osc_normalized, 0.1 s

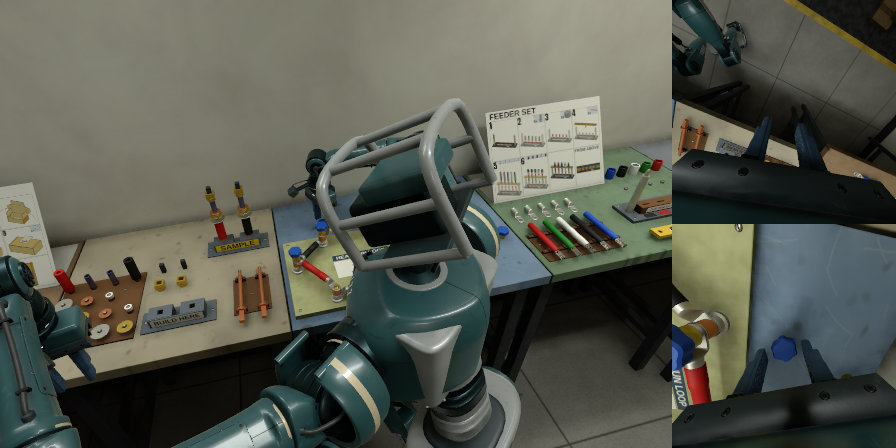R 516 -298 40, 0 0 -100, 96 -27 0, 47. L 371 449 267, 0 -1 -100, 43 90 -1, 33. Base. Camera -190 444 822, 52 -59 -62, -78 -62 -6

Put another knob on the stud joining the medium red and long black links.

[0.000, 0.000, -0.013, 0.000, 0.000, 0.000, 0.14, 0.000, 0.000, 0.000, 0.000, 0.000, 0.000, 0.40, 0.000, 0.000, 0.000]
